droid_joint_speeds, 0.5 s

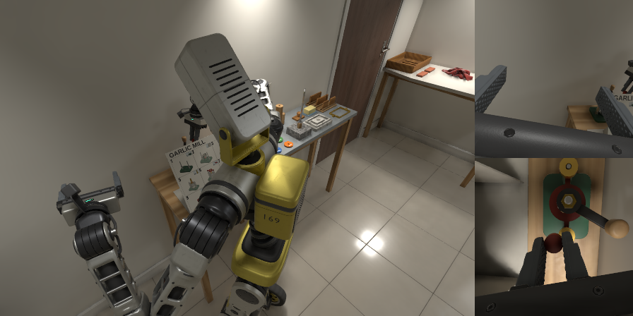R joints 102 67 -111 87 111 -71 119, 472 -356 188, 7 30 -95, 97 -25 -1, 21. L joints 19 31 27 143 -104 76 -5, 396 219 439, 79 -61 -7, -62 -78 -8, 110. Torso joints 478. Base. Camera -168 489 898, 33 -70 -63, -91 -41 -3

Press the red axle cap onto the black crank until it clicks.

[-0.03, -0.23, 0.02, -0.06, -0.07, 0.16, 0.55, 0.90, 0.00, 0.00, 0.00, 0.00, 0.00, 0.00, 0.00, 0.00, 0.000, 0.000, 0.000, 0.000]
